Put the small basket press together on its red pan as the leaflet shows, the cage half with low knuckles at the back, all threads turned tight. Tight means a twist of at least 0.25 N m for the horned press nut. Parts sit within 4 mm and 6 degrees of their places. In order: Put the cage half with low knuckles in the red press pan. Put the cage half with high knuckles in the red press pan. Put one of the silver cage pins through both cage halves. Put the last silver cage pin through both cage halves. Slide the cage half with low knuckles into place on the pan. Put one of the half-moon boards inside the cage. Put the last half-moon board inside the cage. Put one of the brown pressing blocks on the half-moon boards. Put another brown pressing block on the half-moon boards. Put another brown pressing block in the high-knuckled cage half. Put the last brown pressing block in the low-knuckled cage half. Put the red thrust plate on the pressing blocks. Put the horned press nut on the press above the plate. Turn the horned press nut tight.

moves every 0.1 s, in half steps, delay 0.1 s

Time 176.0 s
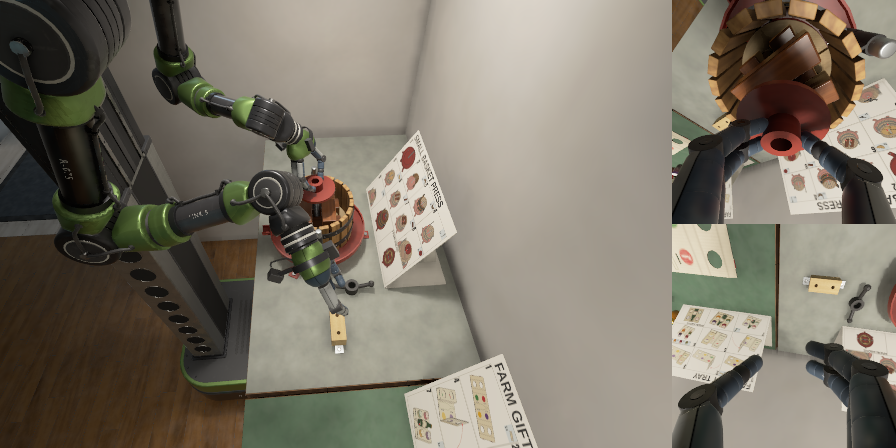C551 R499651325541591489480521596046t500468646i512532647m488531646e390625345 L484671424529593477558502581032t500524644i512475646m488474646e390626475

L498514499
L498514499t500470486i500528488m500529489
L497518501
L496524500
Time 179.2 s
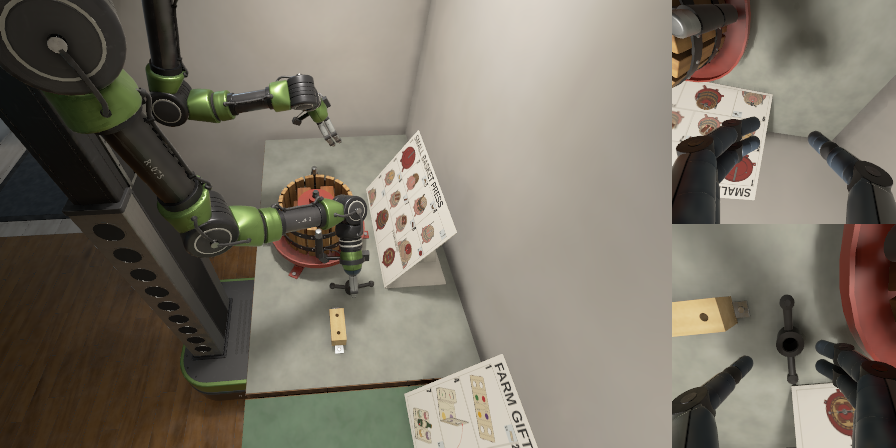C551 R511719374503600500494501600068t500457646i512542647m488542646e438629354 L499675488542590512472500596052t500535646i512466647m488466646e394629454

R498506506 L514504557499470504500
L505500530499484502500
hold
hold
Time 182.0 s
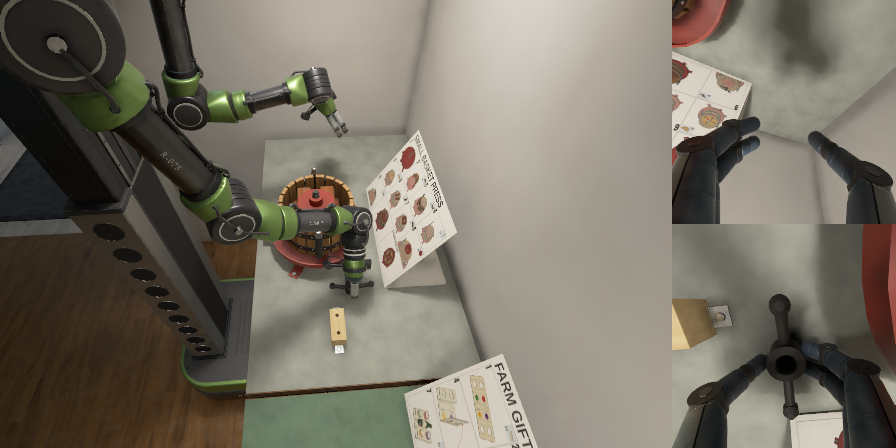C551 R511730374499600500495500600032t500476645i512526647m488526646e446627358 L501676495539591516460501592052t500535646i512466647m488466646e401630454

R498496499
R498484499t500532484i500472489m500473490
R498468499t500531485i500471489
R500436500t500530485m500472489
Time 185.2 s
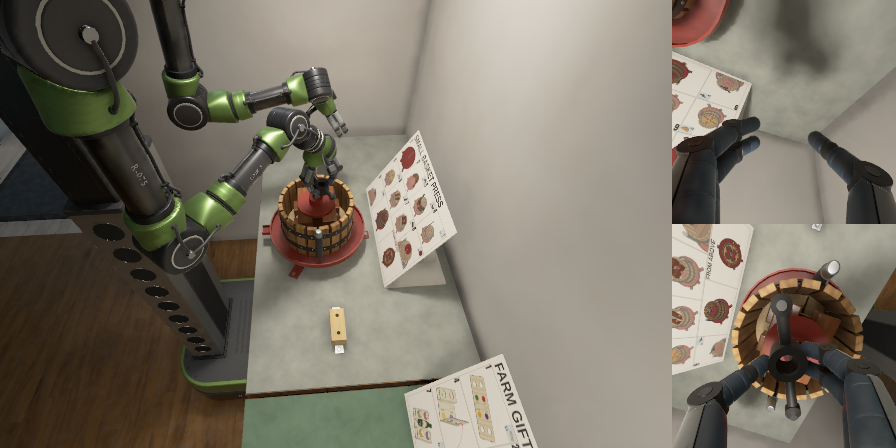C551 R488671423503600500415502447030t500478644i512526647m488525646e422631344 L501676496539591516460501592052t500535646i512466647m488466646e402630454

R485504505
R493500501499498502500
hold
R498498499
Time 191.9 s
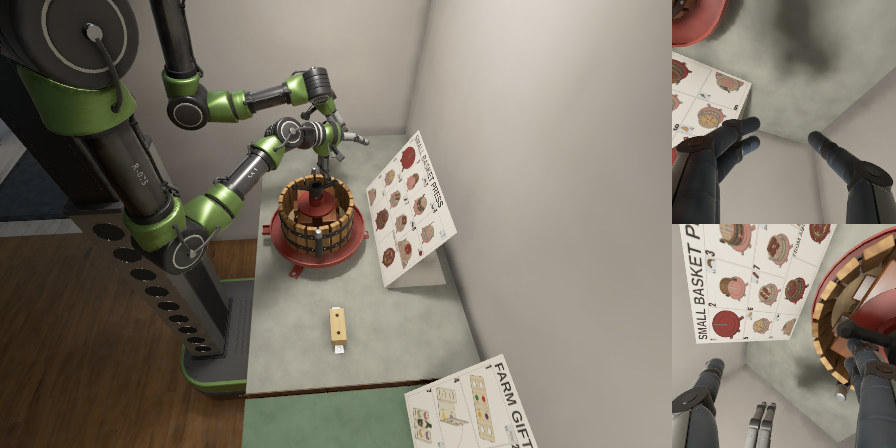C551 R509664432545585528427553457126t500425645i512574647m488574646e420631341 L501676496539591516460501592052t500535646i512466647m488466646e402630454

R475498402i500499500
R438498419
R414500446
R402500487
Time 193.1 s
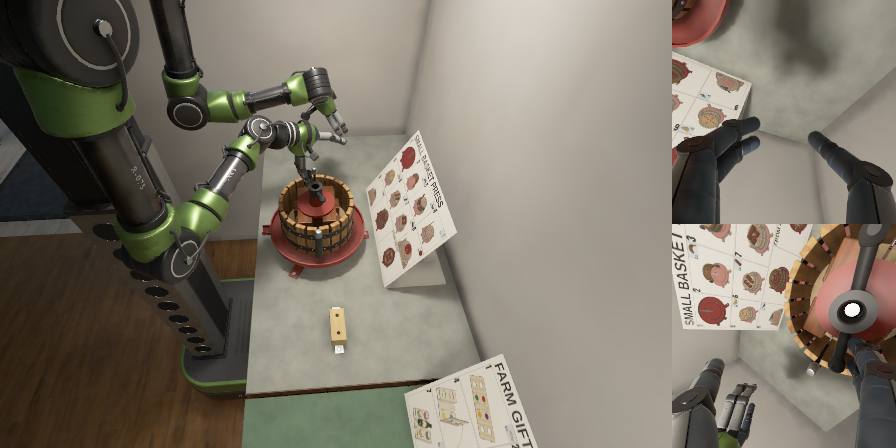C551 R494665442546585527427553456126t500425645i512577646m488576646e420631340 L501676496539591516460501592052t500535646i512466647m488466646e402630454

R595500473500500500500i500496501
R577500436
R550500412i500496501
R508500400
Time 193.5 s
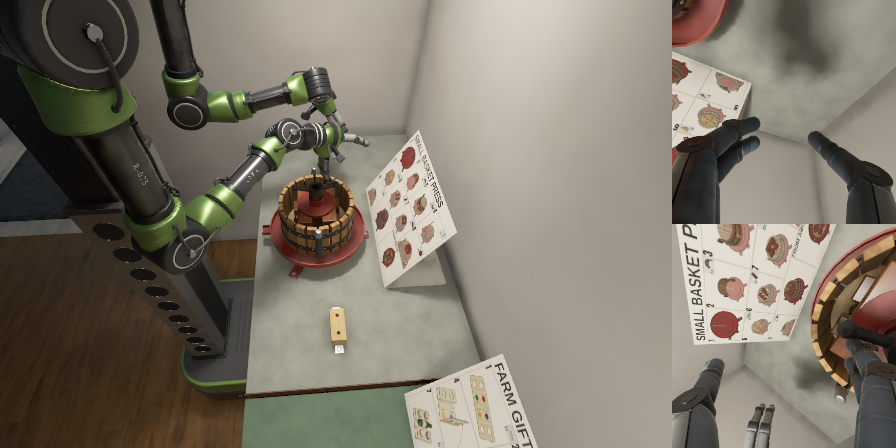C551 R509665434545585527427553456126t500425645i512573647m488575646e420631341 L501676496539591516460501592052t500535646i512466647m488466646e402630454

R472500403
R436500423
R413500448i500502500
R401500488
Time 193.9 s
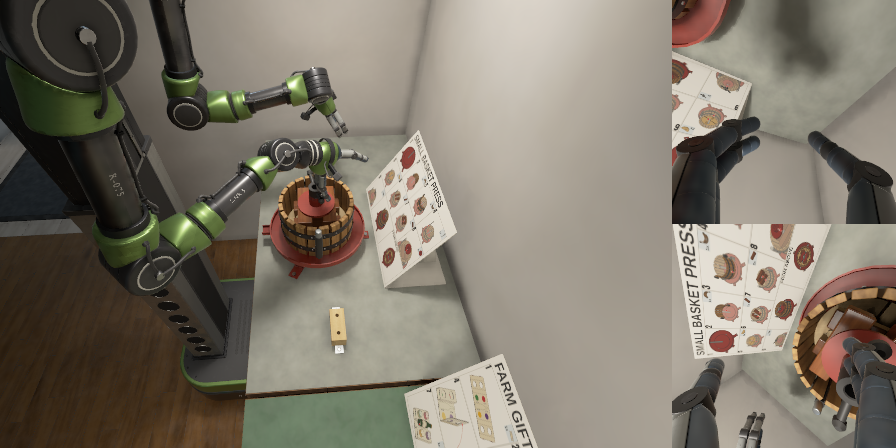C551 R500665420546585528427553457126t500425645i512572647m488571648e410628329 L501676495539591516460501592052t500535646i512466647m488466646e401630454

R402502523
R423500562m500504499
R449500585m500503498
R488500599m500502499
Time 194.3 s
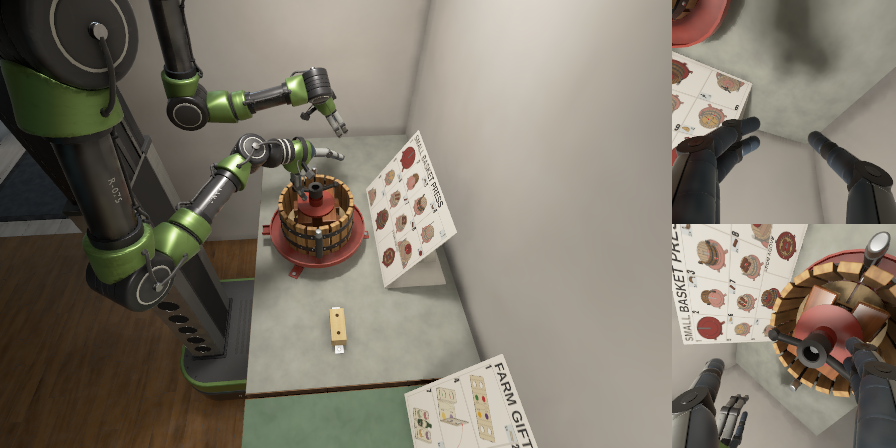C551 R486665428546584527428554456126t500425645i512574647m488575646e414628326 L501676495539591517460501592052t500535646i512466647m488466646e402630454

R523500598
R557500577
R582500548m500499500
R596500508i500499500
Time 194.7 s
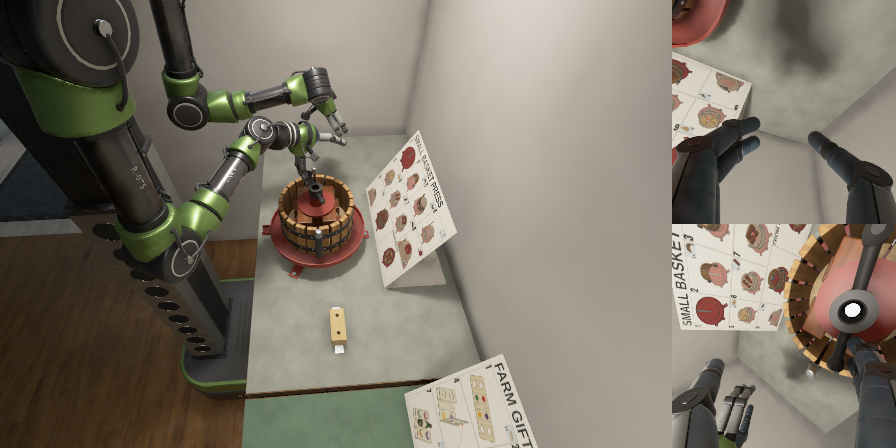C551 R494666442545585527427553456126t500425645i512576646m488576646e421631341 L501676496539591516460501592052t500535646i512466647m488466646e402630454

R595500471i500497501m500498501
R575500435
R547500411i500497501
R506500399
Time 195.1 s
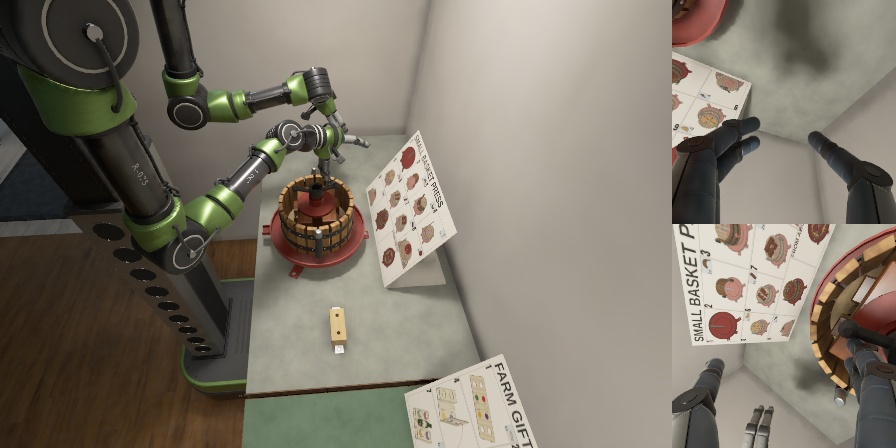C551 R508666434545585527427553456126t500425645i512573647m488574647e419631341 L501676496539591516460501592052t500535646i512466647m488466646e402630454

R470500402
R436500423
R414500451i500501500
R402500491i500502499
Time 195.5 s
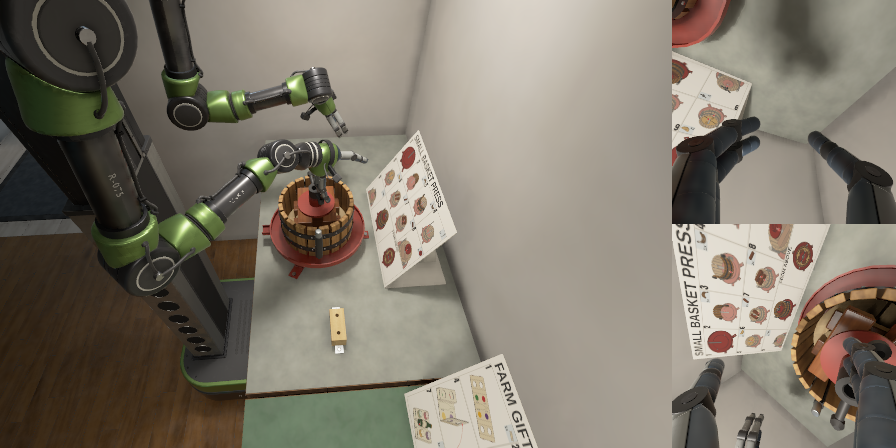C551 R500666420546585528427553457126t500425645i512572647m488570648e410628328 L501676495539591516460501592052t500535646i512466647m488466646e401630454

R403500526m500505498
R423500562
R451500586i500501500m500504498
R490500600m500503499
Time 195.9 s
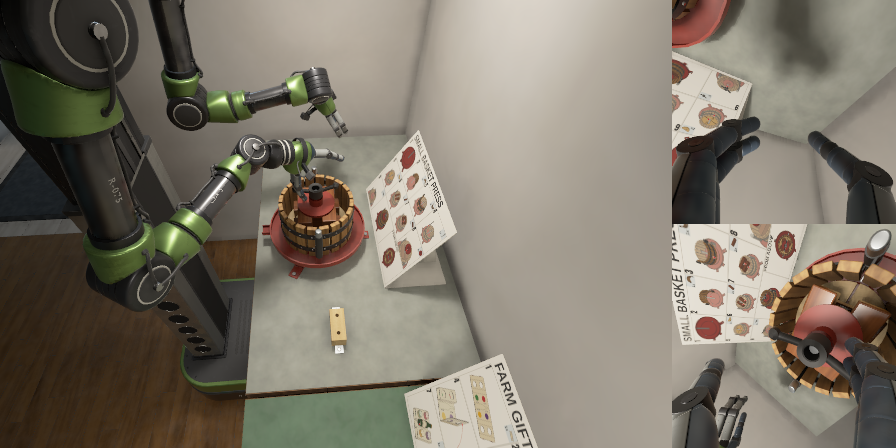C551 R486666430546584527428554456126t500425645i512574647m488575646e414628326 L501676495539591517460501592052t500535646i512466647m488466646e402630454

R524500596
R560500576
R582500548m500499500
R596500508m500498501
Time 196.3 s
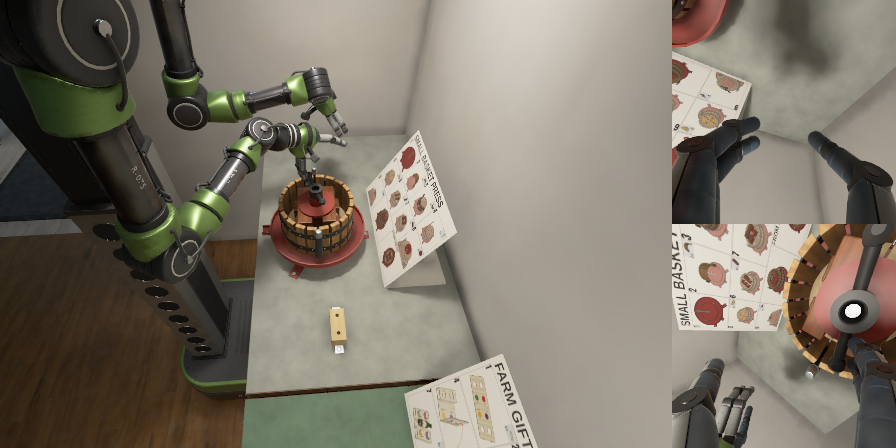C551 R494666442545585527427553456126t500425645i512577646m488577646e421631341 L501676496539591516460501592052t500535646i512466647m488466646e402630454

R594500471i500496501m500498501
R574500433
R545500408i500496501
R506500399m500499500 L497498497
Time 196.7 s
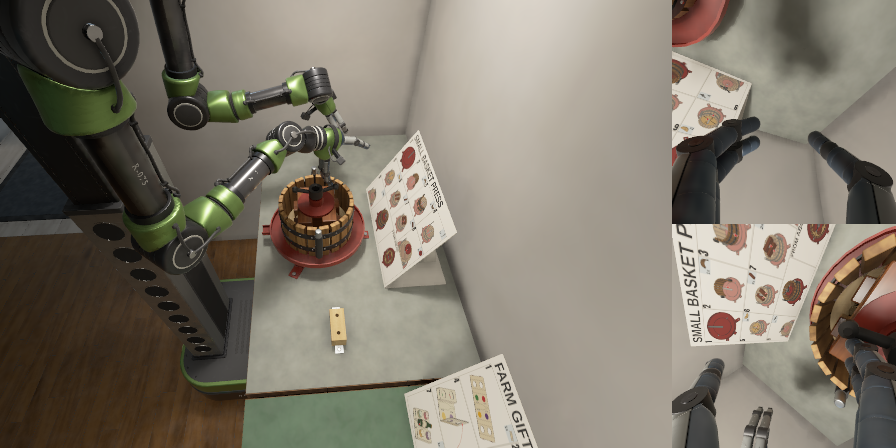C551 R509667434545585527427553456126t500425645i512573647m488575647e419631341 L501676496539591516460501592052t500535646i512466647m488466646e402630454

R468500403
R434500424i500501500
R412500452
R402500493i500503500
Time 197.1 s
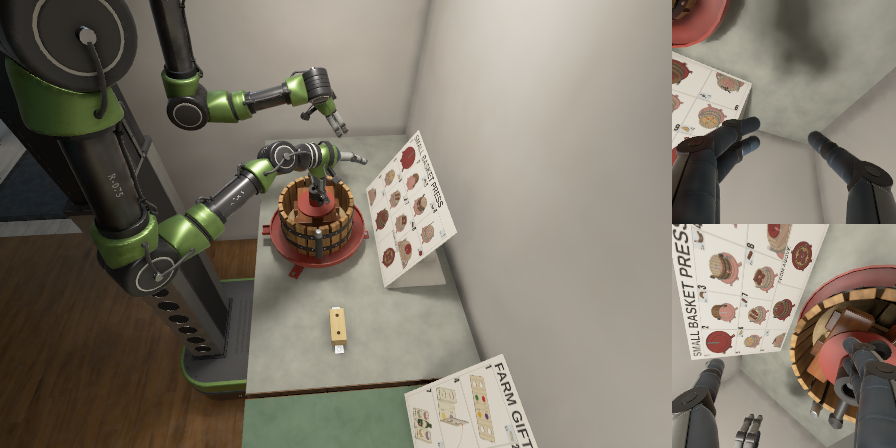C551 R500667420546585528427553457126t500425645i512572647m488570648e409628328 L501676495539591516460501592052t500535646i512466647m488466646e401630454

R405502529
R426500565i500501500m500504499
R451502586m500504499
R479500584m500503499
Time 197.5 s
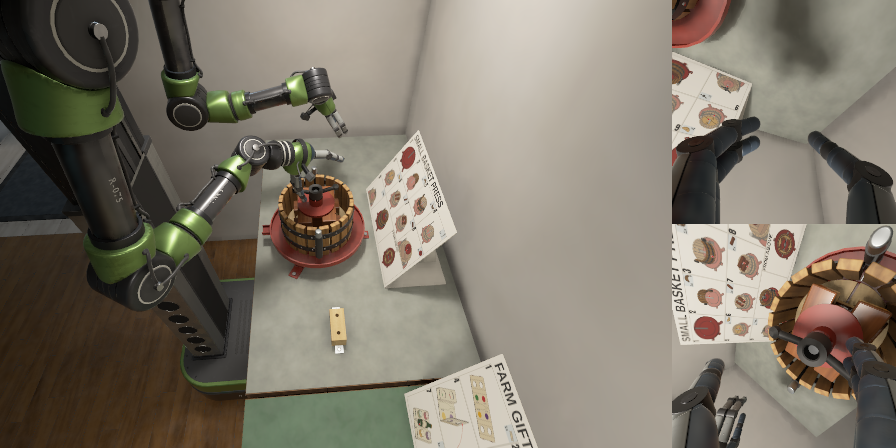C551 R486667428546584527428554456126t500425645i512574647m488575646e415628326 L501676495539591517460501592052t500535646i512466647m488466646e401630454

R498500568
R505498541
Rm500499500
Rm500498501
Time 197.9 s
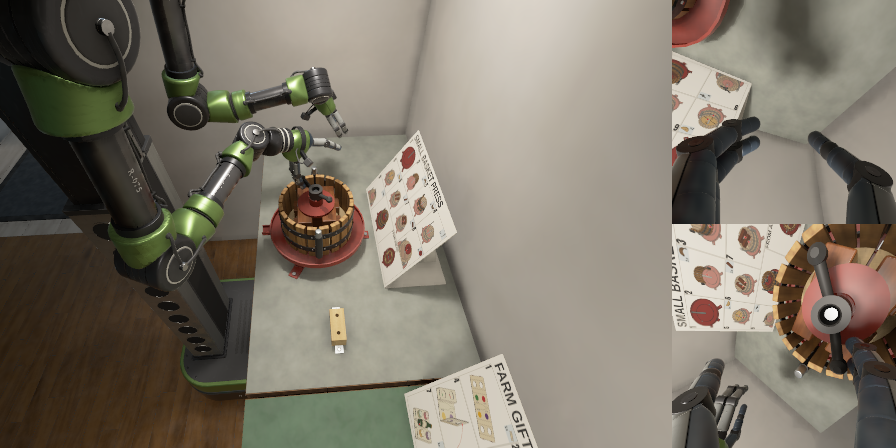C551 R486667438546585527427553456126t500425645i512574647m488577645e418630333 L501676496539591516460501592052t500535646i512466647m488466646e401630454

Rm500497501
Rm500497501
R500500500m500496501
R510500513
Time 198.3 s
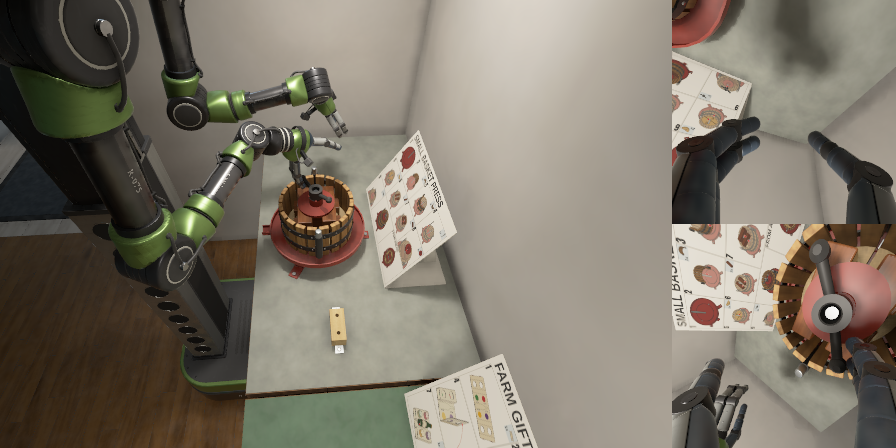C551 R486667437545585527427553456126t500425645i512574647m488576646e418630334 L501676495539591516460501592052t500535646i512466647m488466646e401630454

R520500525
R526498528m500497501
R525498523
R522498515i500499500
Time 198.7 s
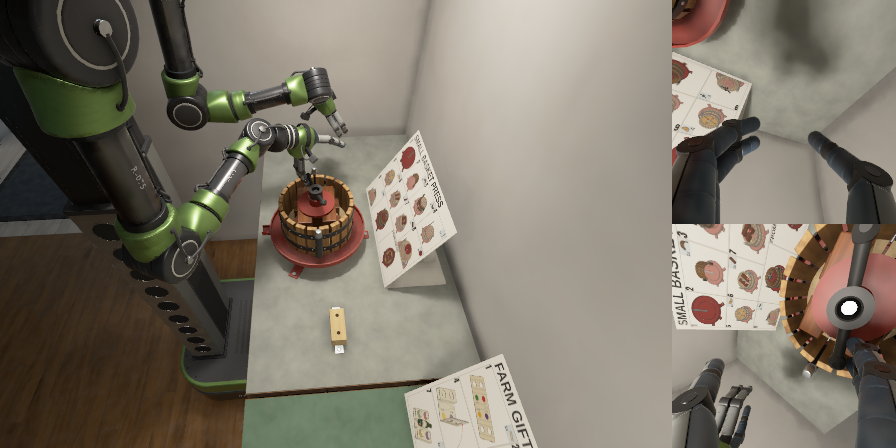C551 R491667442545585527427553456126t500425645i512577646m488575646e420631339 L501676495539591516460501592052t500535646i512466647m488466646e401630454

R522498511i500497501m500496502
R519500507i500495502
R515500506i500492503
Ri500490504
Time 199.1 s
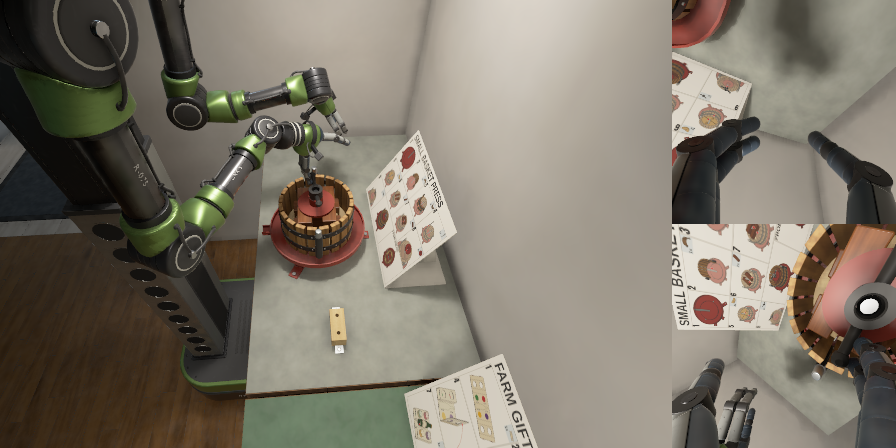C551 R493667443545585527427552456126t500425645i512581643m488577645e421631341 L500676495539591516460501592052t500535646i512466647m488466646e401630454

R508500501i500488505m500493503
Ri500486505
Ri500484506m500492503
Ri500483506m500492503
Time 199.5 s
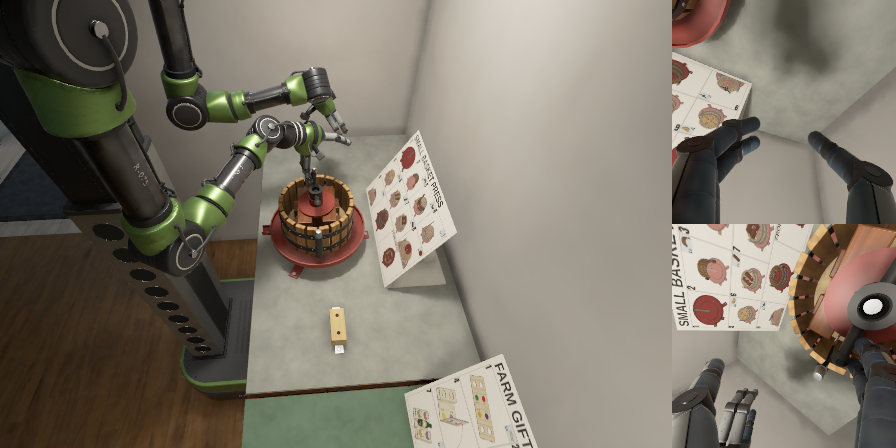C551 R494667443544585527427552456126t500425645i512581643m488576646e421631342 L500676495539591516460501592052t500535646i512466647m488466646e401630454

Ri500482506m500492503
R510498502i500481507
R514498503i500480507
Ri500479507
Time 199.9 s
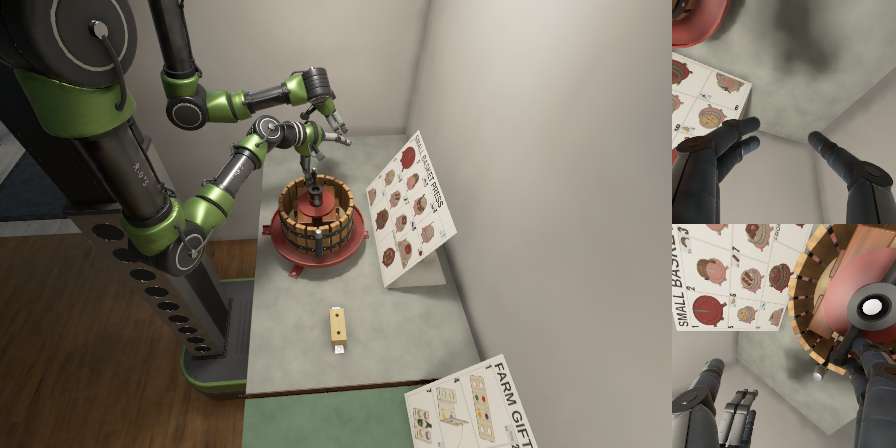C551 R494667443544586527426552457126t500425645i512580643m488574646e421631342 L500676495539591516460501592052t500535646i512466647m488466646e401630454

Ri500478508m500493503
Ri500476508
Ri500475509
Ri500473509
R506498500i500472509m500493502
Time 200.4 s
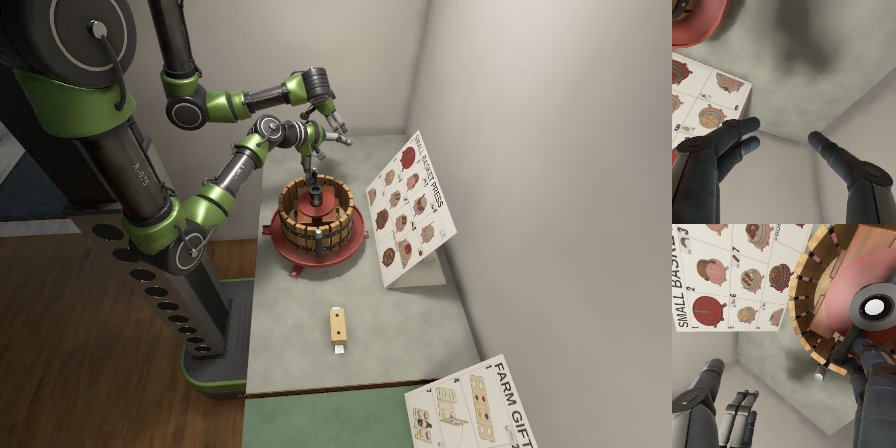C551 R494667443544586526426551457126t500425645i512580644m488574647e421631342 L500676495539591516460501592052t500535646i512466647m488466646e401630454

R490498494i500471509m500493502
R473496487i500471509
R473488487i500472508
R482476491m500503499
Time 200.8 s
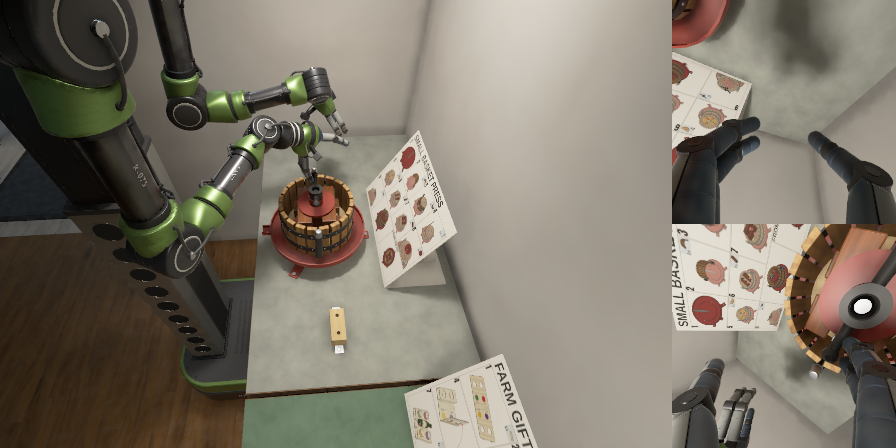C551 R491667441545585527427552457124t500425645i512564650m488568649e420631339 L501676495539591516460501592052t500535646i512466647m488466646e401630454

R494452489502498501500i500486502m500506498
R494438476502496505500i500501499
R488442444504496517500i500518495
R482458411505494526500i500521494
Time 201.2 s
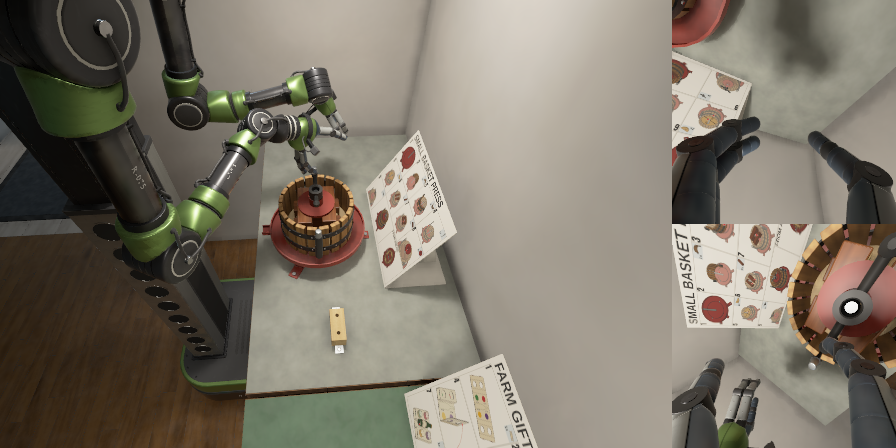C551 R490658438541586529425550456123t500425645i512556652m488573647e418630336 L501676496539591516460501592052t500535646i512466647m488466646e402630454

R476474387505496526500i500517495
R473484379503496519500i500509497
R471488379499498508500i500505499
R473490379496500499500
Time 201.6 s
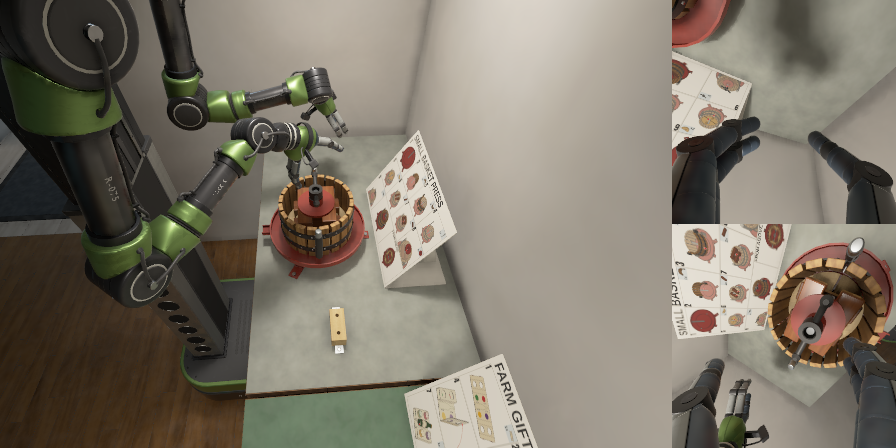C551 R485654417529590532421541455126t500425645i512573647m488573647e406626322 L501676495539591516460501592052t500535646i512466647m488466646e401630454

R472492381496502490500i500501500
R472492383496504483500
R473494390497504480500
R477494402498504478500
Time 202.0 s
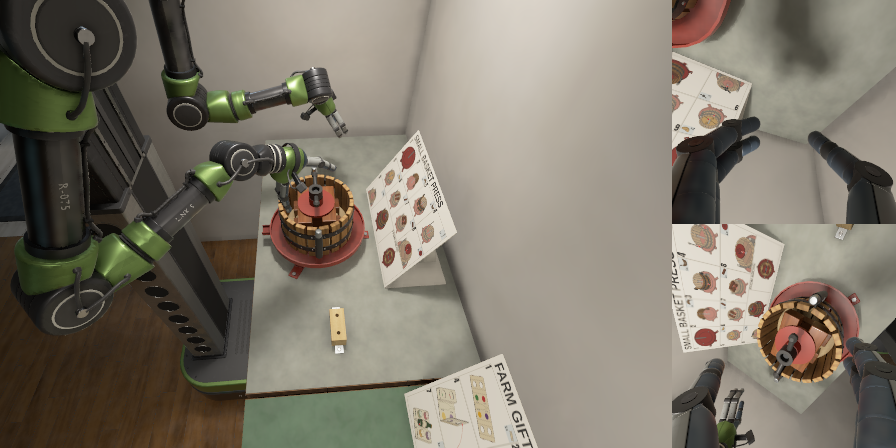C551 R480653394539588529424548456126t500425645i512574647m488573647e390616308 L501676495539591516460501592052t500535646i512466647m488466646e401630454

R482496426499504482500
R488496450499502487500
R494498476
hold
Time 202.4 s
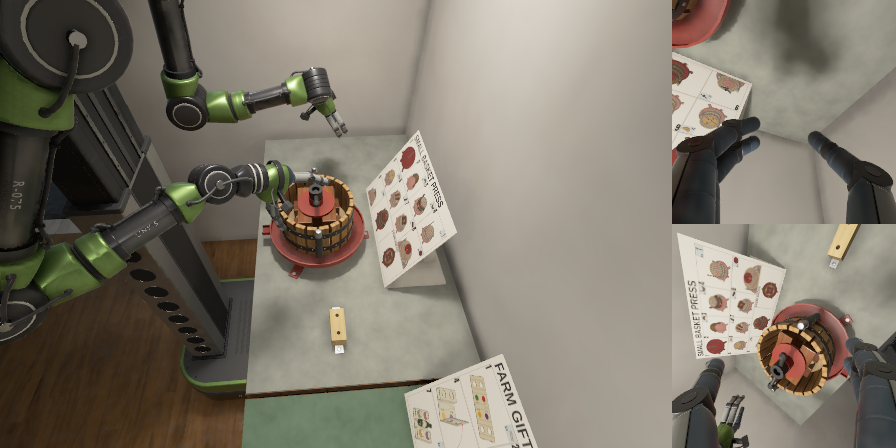C551 R478652386545585528427553456126t500425645i512574647m488573647e379608302 L500676495539591517460501592052t500535646i512466647m488466646e401630454

hold
R500500500
hold
hold
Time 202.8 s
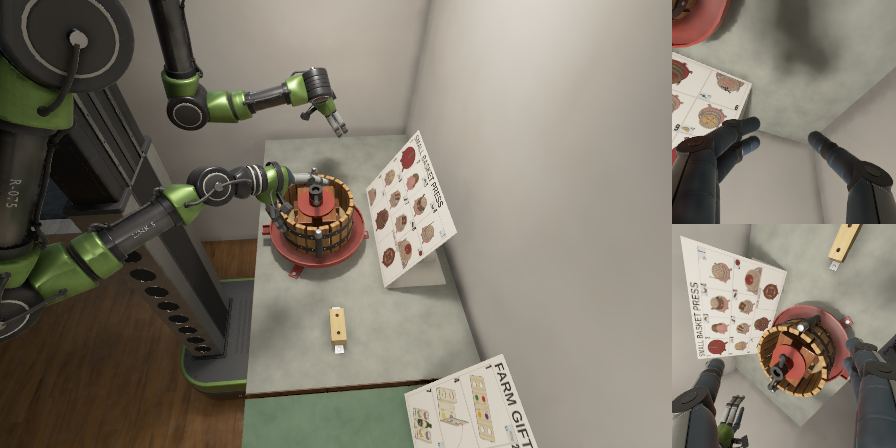C551 R478652386545585528428553456126t500425645i512574647m488573647e379608302 L501676495539591516460501592052t500535646i512466647m488466646e401630454

hold
hold
hold
hold
